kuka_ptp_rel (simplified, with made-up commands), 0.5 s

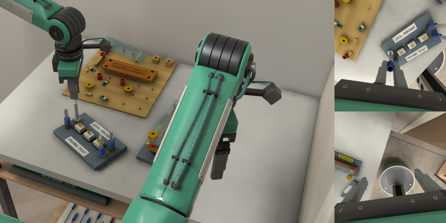R joints 49 5 -50 89 43 -115 58, 578 11 301, 0 0 -100, 0 -100 0, 110. L joints -24 61 -11 124 47 -78 27, 314 407 128, 0 0 -100, -15 -99 0, 16. Torso joints 856. Base. Camera 384 -531 917, 14 72 -68, 99 -15 5

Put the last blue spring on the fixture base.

R: PTP_REL {A1 0.01, A2 -0.02, A3 -0.01, A4 -0.06, A5 -0.01, A6 0.02, A7 -0.02}
L: PTP_REL {A1 0.50, A2 -0.96, A3 -1.16, A4 -1.15, A5 -0.88, A6 0.52, A7 -0.50}
L: GRIP(12.8)
